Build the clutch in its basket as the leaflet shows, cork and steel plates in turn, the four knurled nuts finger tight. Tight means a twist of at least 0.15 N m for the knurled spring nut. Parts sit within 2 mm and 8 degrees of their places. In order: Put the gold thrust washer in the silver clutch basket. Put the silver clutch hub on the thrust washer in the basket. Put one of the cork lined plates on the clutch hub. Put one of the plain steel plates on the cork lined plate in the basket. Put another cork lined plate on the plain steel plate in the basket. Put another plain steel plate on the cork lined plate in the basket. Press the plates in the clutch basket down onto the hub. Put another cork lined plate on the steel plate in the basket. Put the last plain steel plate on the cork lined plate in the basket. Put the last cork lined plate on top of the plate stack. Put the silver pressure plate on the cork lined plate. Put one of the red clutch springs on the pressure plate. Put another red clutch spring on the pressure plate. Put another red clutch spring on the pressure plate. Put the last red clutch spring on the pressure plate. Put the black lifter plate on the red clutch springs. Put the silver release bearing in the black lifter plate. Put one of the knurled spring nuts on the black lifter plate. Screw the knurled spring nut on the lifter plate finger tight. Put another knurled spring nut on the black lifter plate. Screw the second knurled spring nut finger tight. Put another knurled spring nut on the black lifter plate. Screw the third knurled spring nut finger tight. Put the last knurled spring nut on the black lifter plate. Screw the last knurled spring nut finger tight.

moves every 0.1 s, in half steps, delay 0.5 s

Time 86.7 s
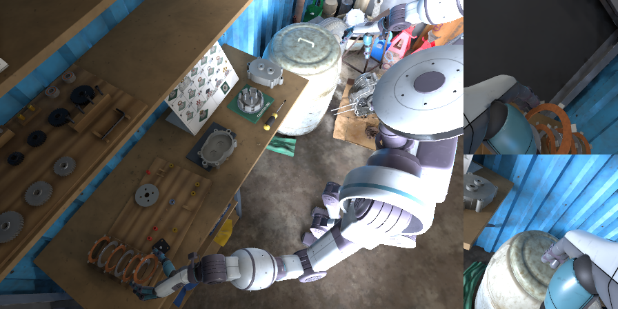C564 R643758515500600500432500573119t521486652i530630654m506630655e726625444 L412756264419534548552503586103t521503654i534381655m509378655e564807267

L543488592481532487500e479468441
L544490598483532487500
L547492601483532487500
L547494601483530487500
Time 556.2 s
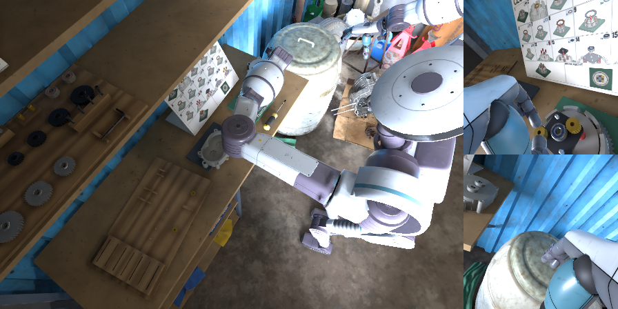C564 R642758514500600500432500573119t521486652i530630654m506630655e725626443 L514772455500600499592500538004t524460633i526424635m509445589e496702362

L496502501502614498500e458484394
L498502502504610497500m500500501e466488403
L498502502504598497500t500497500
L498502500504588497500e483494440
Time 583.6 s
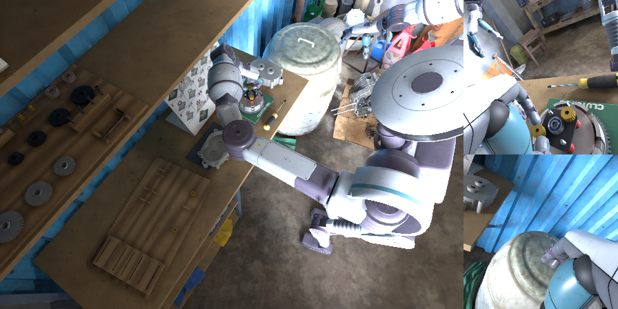C564 R642758514500600500432500573119t521486652i530630654m506630655e725625443 L511774471501600501401501488010t527463633i526421635m509445579e498711363

L446488402500478498500e444490382
L445494400500470498500e448494371
L445496398500466498500e455500366
L447498398500466498500e464498370
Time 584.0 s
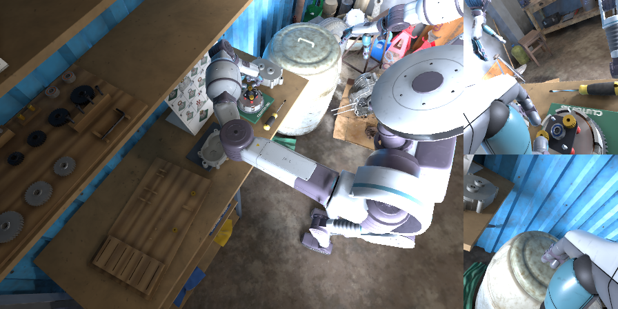C564 R642758515500600500432500573119t521486652i530630654m506630655e725625443 L509766468500600500401500486009t525463633i526421635m509446590e494707358

L445498398500470498500e474498371
L445500398500472498500e482498377
L445502398500474498500e489498382
L445502398500474498500e495498383
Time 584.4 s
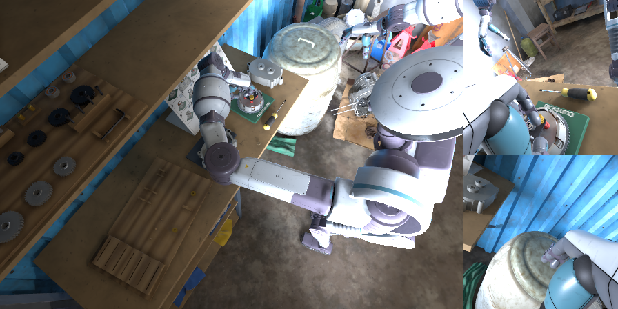C564 R642758514500600500432500573119t521486652i530630654m506630655e725625443 L499763448500600501404500471010t524463633i526420635m509445592e483704334

L445500398500476500500e502498386
L445502398500476500500e507498391
L445502398500476498500e512500396
L445504400500476498500e516498397
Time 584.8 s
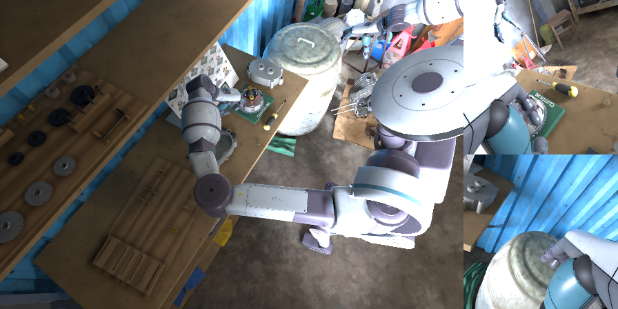C564 R642758514500600500432500573119t521486652i530630654m506630655e725625443 L489762430500600501412500452010t524463633i526420635m509445592e477704308

L445504400498476500500e520496401
L445504398498474500500e525494402
L445506398500472500500e529496403
L447510398500472500500e531500411
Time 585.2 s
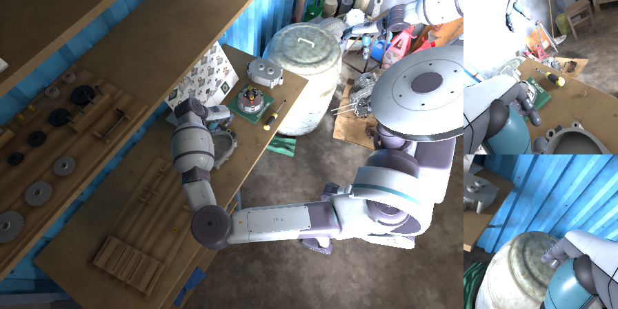C564 R642758514500600500432500573119t521486652i530630654m506630655e725625443 L477763409500600501422501437010t524463633i526420635m509445592e477703283

L445512400500470500500e535500412
L445516400500466500500e537498416
L448522402500466500500e539500422
L448526406498470500500e538502430
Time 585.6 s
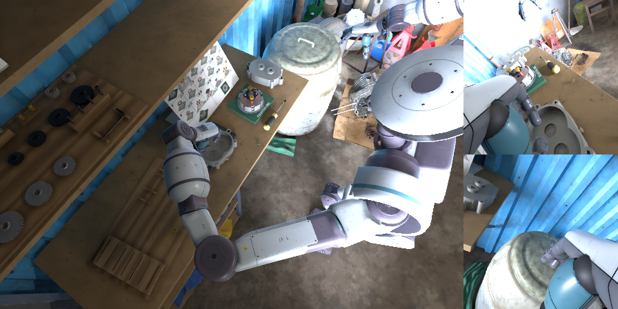C564 R642758514500600500432500573119t521486652i530630654m506630655e725625443 L466763388500600501435501424010t524463633i526420635m509445592e481703262

L451538411498474500500e536510441
L457552418500478500500e530512452
L466560437500482500500
L481558463500486500500
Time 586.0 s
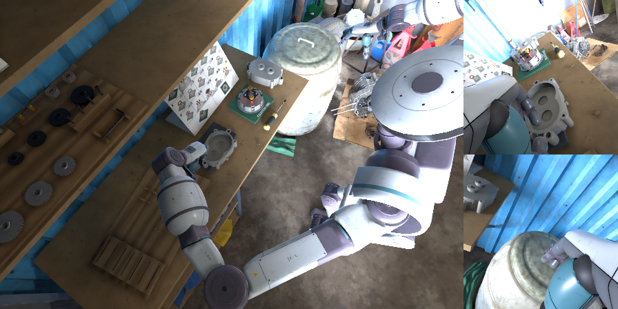C564 R642758514500600500432500573119t521486652i530630654m506630655e725626443 L453766364500600501456501410010t524463633i526420635m509445592e488703243

L491540485500490502500
L497520496
L500504500
hold
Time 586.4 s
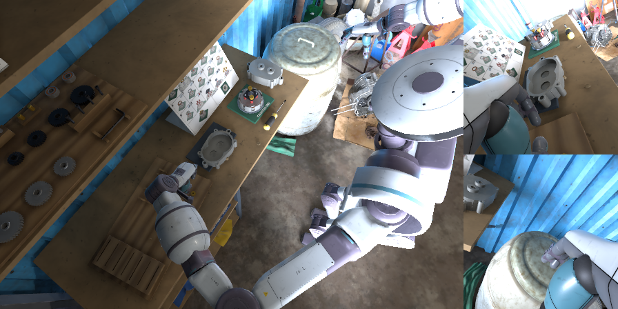C564 R642758514500600500432500573119t521486652i530630654m506630655e725626443 L443773346500600501474501403010t524463633i526420635m509445592e496704231

hold
L506516501t500504500i499496500
L513532504
L515538503
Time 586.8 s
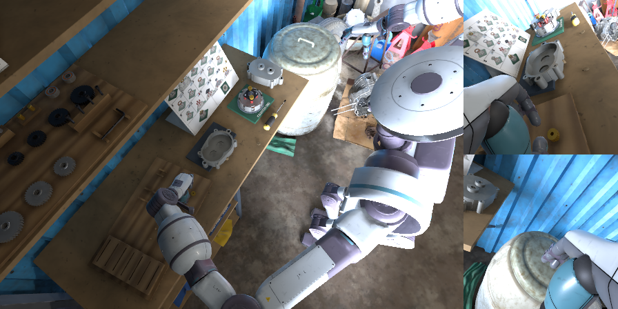C564 R642758514500600500432500573119t521486652i530630654m506630655e725625443 L440783341500600501481501402010t524463633i526420635m509445592e498707228

L511532504
L507530503
L502524502e495500507
L500514500e497498505
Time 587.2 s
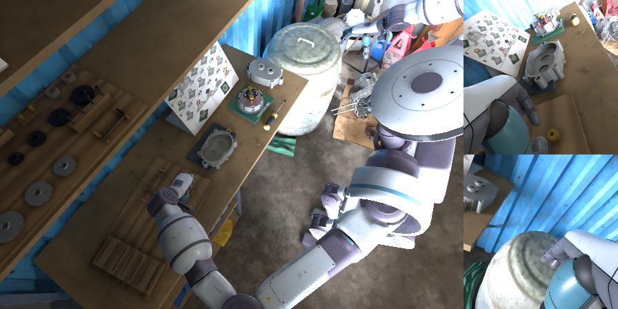C564 R642758514500600500432500573119t521486652i530630654m506630655e725625443 L440782341500600501481501402010t524463633i526420635m509445592e498707228

hold
hold
hold
Lt500499500i500502500
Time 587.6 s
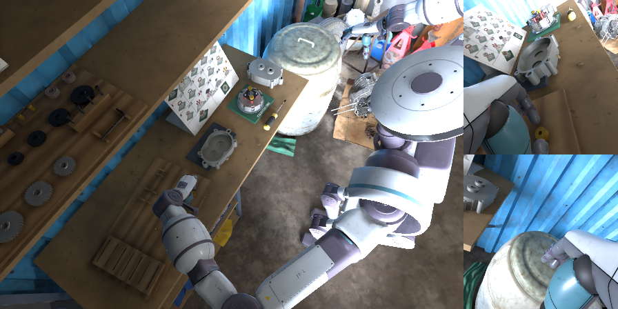C564 R642758514500600500432500573119t521486652i530630654m506630655e725625443 L443790341500600501481501402015t524467633i525417635m509445592e498710228

Lt500495500i501505500
L498500500
Li501505500
Li500505500
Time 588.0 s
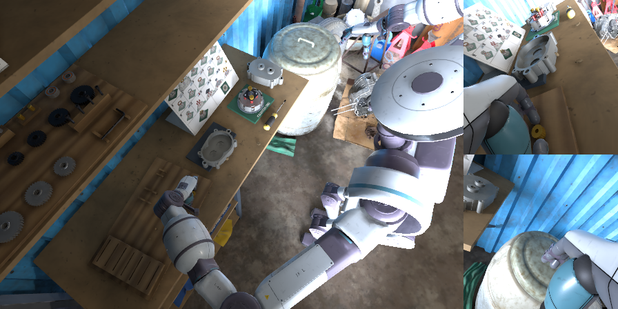C564 R642758514500600500432500573119t521486652i530630654m506630655e725625443 L443792341500600501481501402015t524467633i525416635m509445592e498709228

Li500505500
Lt500503500i500501500
Lt500500499i500502499m500500499
Lt501497498i501503498m500501496
Lt501494498i501505497
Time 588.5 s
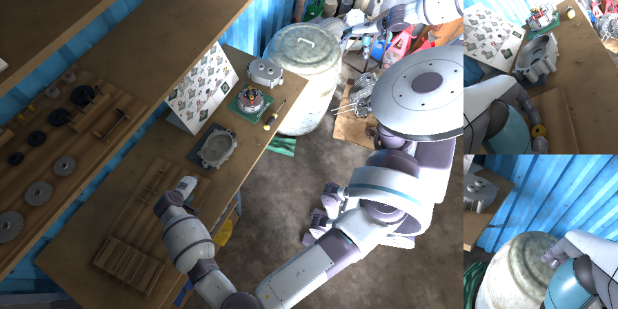C564 R642758514500600500432500573119t521486652i530630654m506630655e725625443 L443792341500600501481501402008t524462633i526421635m509445592e498709228

Lm500500496
L500494500t500494499i501507498m500500496
L500488500i501506498m500500496
L500480500i501506498m500500496
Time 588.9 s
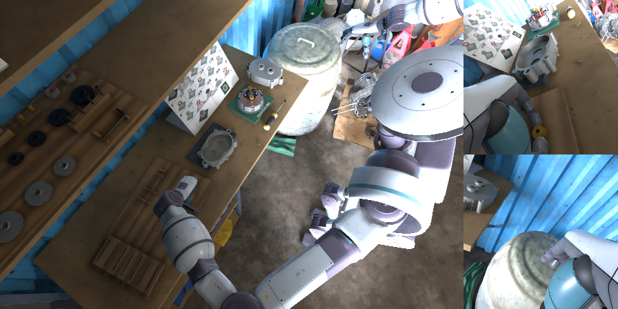C564 R642758514500600500432500573119t521486652i530630654m506630655e725625443 L443792342500600501481501402008t524464633i526424635m509445592e498709228

L500476500t500493498i501507498m500500496
L500470500m500500496
L500472500m500500496
L500482500
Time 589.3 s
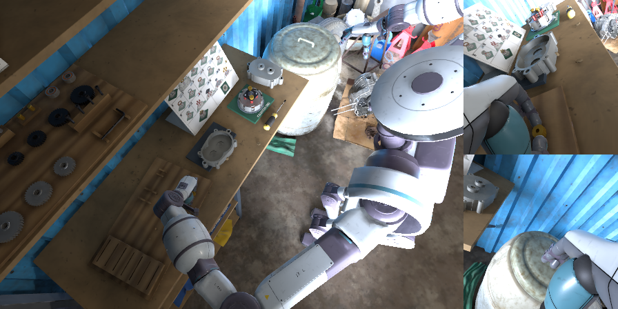C564 R642758514500600500432500573119t521486652i530630654m506630655e725625443 L443792341500600501481501402005t525462632i527426634m509446588e498709228

Li501507496m500499498
hold
hold
L503478504
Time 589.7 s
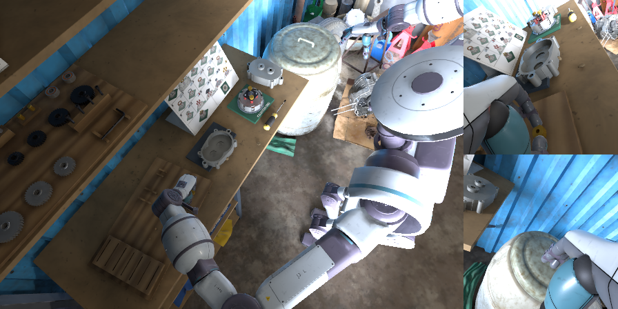C564 R642758514500600500432500573119t521486652i530630654m506630655e725625443 L442788342500600501481501402005t524461633i527426635m509446583e498708227

L508454511500498500500
L520434531500496500500e496474503
L534432555498494498500e488472514
L547440577498494500500e482474524
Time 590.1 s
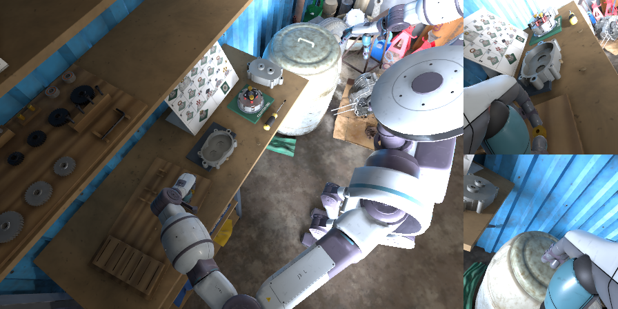C564 R642758514500600500432500573119t521486652i530630654m506630655e725625443 L443785342500600501481501402005t524461633i527426635m509445579e498707227

L553454588500494500500e476482535
L556466594500492500500e473486542
L558474595502490500500e473486543
L560482597502492500500e469488554
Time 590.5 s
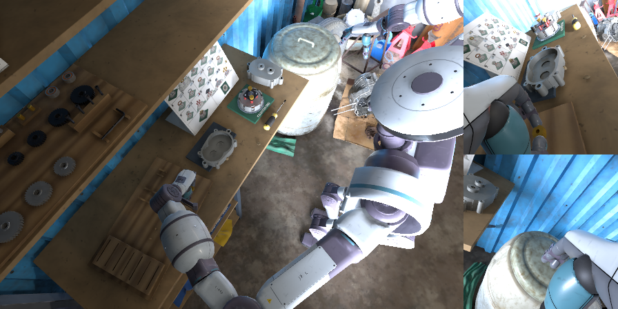C564 R642758514500600500432500573119t521486652i530630654m506630655e725626443 L443779343500600501482501402005t524461633i527427635m509445579e498705227

L561484599502492500500e470488556
L561492599500492500500e467492567
L559492599500492500500e468490571
L561496599502494500500e469492575
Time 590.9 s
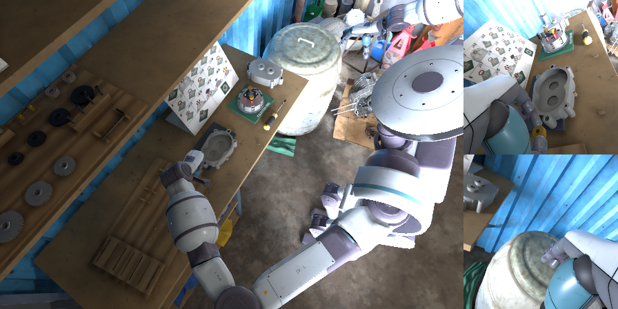C564 R642758514500600500432500573119t521486652i530630654m506630655e725626443 L455767361500600500488500401005t524461633i527427635m509445579e493700234

L561498599502494500500e470492583
L561500599502494500500e473494584
L561498599502494502500e476492590
L561500599500494502500e478496593
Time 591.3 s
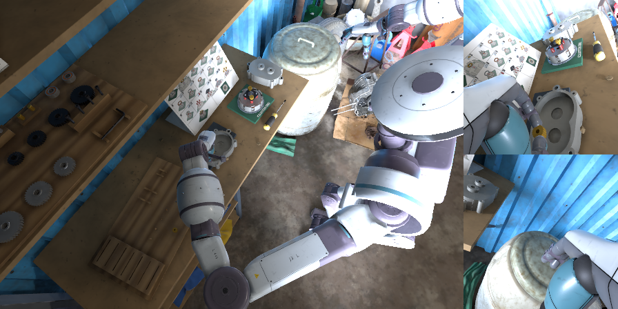C564 R642758514500600500432500573119t521486652i530630654m506630655e725626443 L467764382500600500494500400005t524461633i527427635m509445579e487698246

L561498599500494502500e481496599
L561502599500494500500e486498600
L560504597502492500500e490500603
L560502597502492502500e495502605
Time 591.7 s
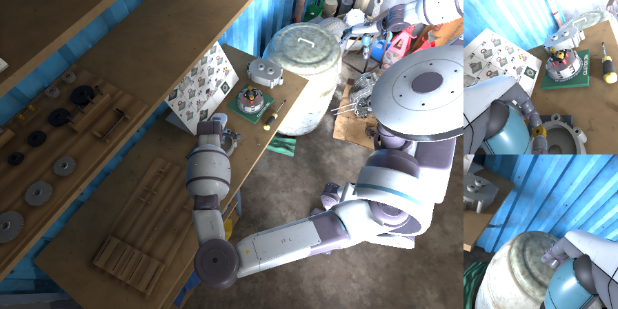C564 R642758514500600500432500573119t521486652i530630654m506630655e725625443 L478763399501600500498500400005t524461633i527427635m509445579e481696263

Re500500500 L560504597502492502500e501504608
L559504599502492502500e506504609
L559506599500490500500e512506612
L560514595500492500500e516514609
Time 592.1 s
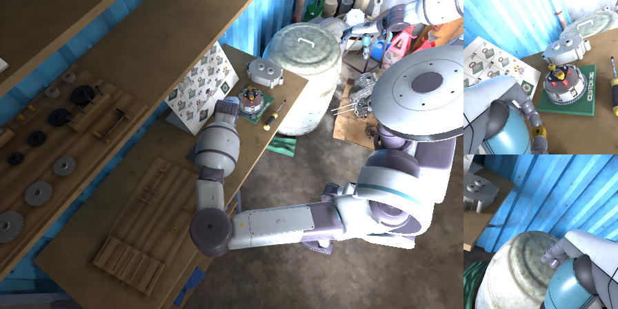C564 R642758514500600500432500573119t521486652i530630654m506630655e725626443 L492763423501600500503500400005t524461633i527427635m509445579e477695284

L555514592e521514602
L543524569e518518578
L527522548502498502500
L512518520
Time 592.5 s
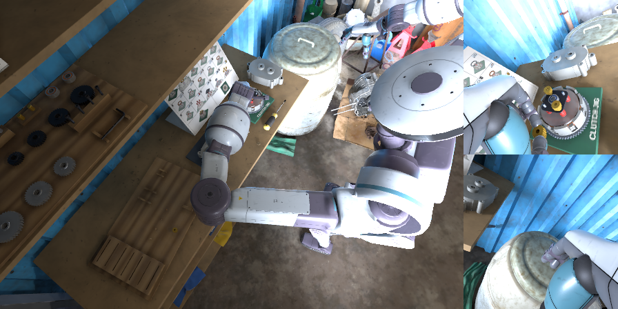C564 R642757514500600500432500573119t521486652i530630654m506630655e725625443 L505763443500600500509500400005t524461633i527427635m509445579e476695306

L503506506
hold
hold
L500508500
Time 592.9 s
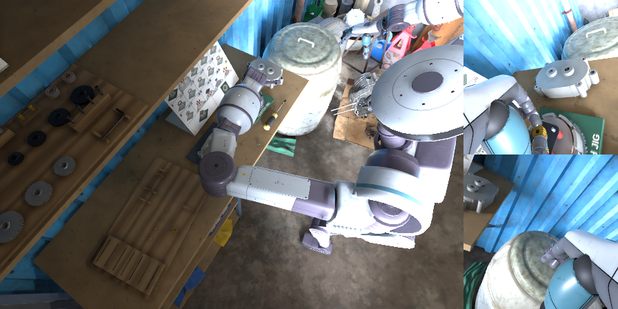C564 R642758514500600500432500573119t521486652i530630654m506630655e725626443 L516767461501600500512500401005t524461633i527427635m509445579e480697327

L500514500t502493497i501506497m500499500
L500516500
L498512500
L500514500
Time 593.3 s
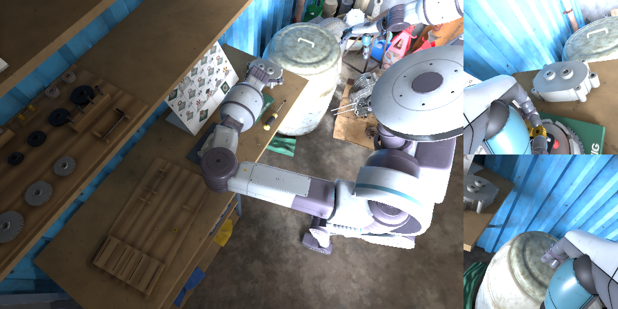C564 R642758514500600500432500573119t521486652i530630654m506630655e725626443 L518769464500600500513500401005t524461633i527427635m509445579e481699330

L500514500
hold
L500502500
hold
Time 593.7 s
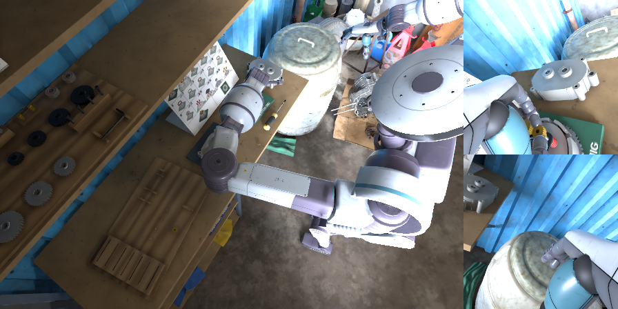C564 R642758514500600500432500573119t521486652i530630654m506630655e725626443 L518771464500600500513500401005t525461633i527426635m509444579e481701330

hold
L500502500t500497499i501503499
Lt500501500i500501500
Li500499500
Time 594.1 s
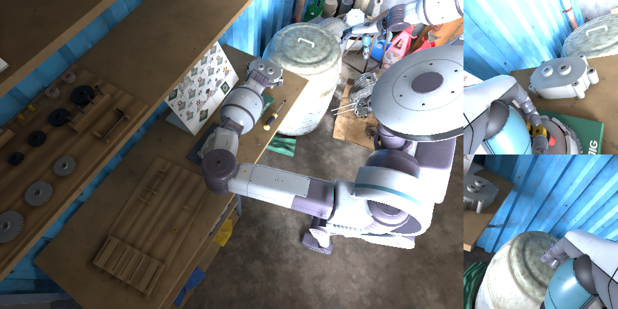C564 R642758514500600500432500573119t521486652i530630654m506630655e725626443 L518773464500600501513501401005t525461633i527426635m509444579e481702330

hold
Lt500501500i500499500
Li500499500
Lt500502500i500498500
hold
L500494500
L500486500t500499500i500498500m500501506
L502482500500490500500t500497500m500500507
L502488498500470500500m500500507e502490510
L503494495500446500500t499498500m500500507e506494521
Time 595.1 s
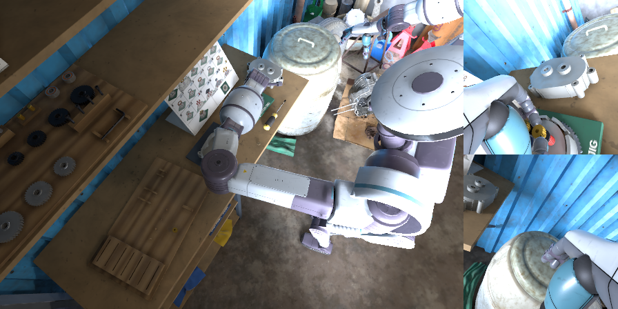C564 R642758514500600500432500573119t521486652i530630654m506630655e725626443 L518774464500600500513500401009t525464633i527424635m509444579e481702330

L503498495498422500500m500501506
L502498498498408502500m500501505
L504500499498402502500e530508578
L504500501499398504500m500500502
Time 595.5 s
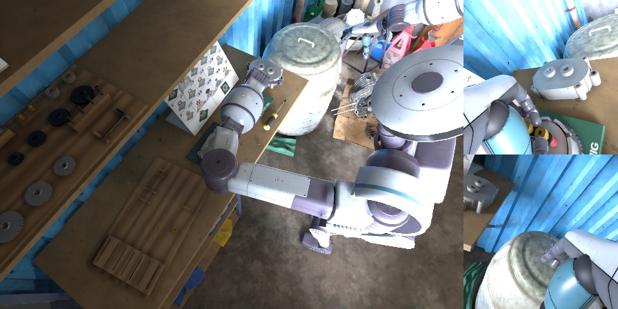C564 R642758514500600500432500573119t521486652i530630654m506630655e725626443 L518771464500600500518500402010t525463633i527422635m509445585e481701330

L504500501499398504500e548514597
L506500501496398503500
L504498499496398503500e558528593
L506504499496408503500e554520584
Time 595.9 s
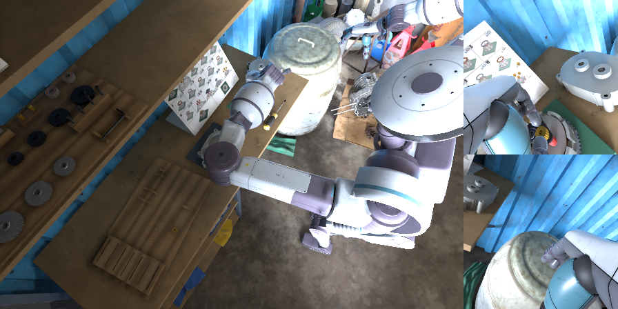C564 R642758514500600500432500573119t521486652i530630654m506630655e725625443 L518771463501600500561499421008t524462633i527421635m509445591e484703337

L502506502496428503500e545496567
L502506502496452503500
L500502500496476503500
hold
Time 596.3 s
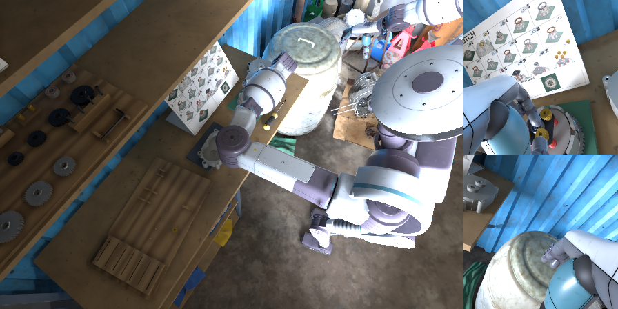C564 R642758514500600500432500573119t521486652i530630654m506630655e725626443 L519770463501600501600499490008t524462633i527421635m509445593e492706355

hold
hold
Lt500498500i500503500
Lt500501500i500505500
